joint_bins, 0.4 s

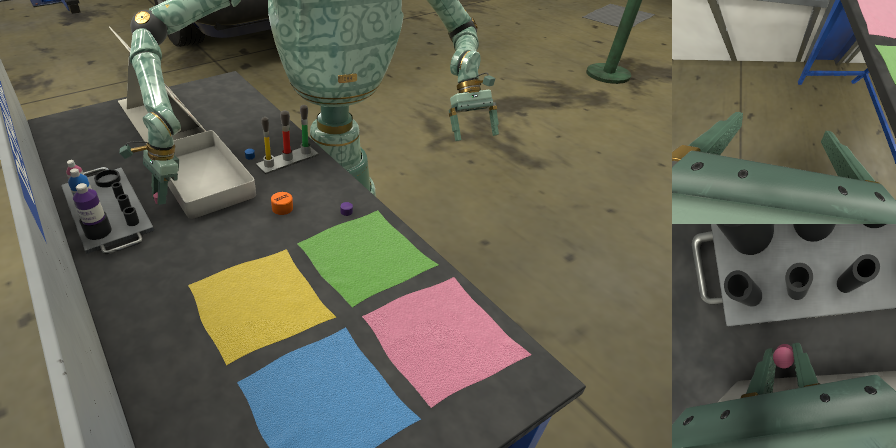R joints 17 74 -44 84 76 -66 100, 359 -587 41, 12 -24 -96, -92 -40 -1, 25. L joints -18 42 -5 128 36 -72 52, 381 328 108, 64 0 -77, 0 -100 0, 110. Torso joints 430. Base. Camera 1547 -421 885, -73 20 -65, 26 96 0

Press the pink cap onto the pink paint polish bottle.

122 173 133 157 160 131 125 1 128 128 128 128 128 128 128 255 128 128 128 128
